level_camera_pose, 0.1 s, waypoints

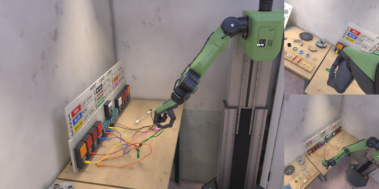R 69 580 984, -2 98 -20, -98 2 19, 0, tips 17 37 106, 19 50 108, 7 45 64, -10 43 57. Base. Camera 877, -2 39 92, 100 4 0
R517645496498598480402502519000t500500500i500500500m500500500r500500500 B500500500

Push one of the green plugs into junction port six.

R518644495498598480402502520000t501507496i502492494m500499501r500499499
